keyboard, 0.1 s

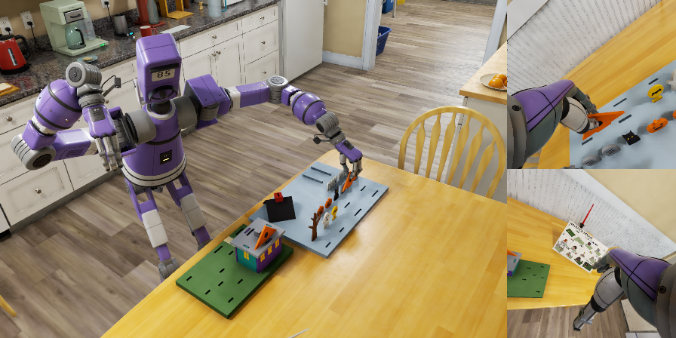R -416 615 1025, 0 100 0, 43 0 -90, 96, tips 15 -12 123, 21 106 124, 4 106 125, -13 107 122. L 325 986 1412, 7 100 -5, -78 8 62, 1, tips 15 -38 124, 24 -55 125, 6 -54 126, -10 -42 57. Base. Camera 1111, -3 55 83, 100 5 0

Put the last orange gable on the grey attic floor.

L> a19 r4 s14 x1 middle 0 2 -1 ring 0 -2 -1
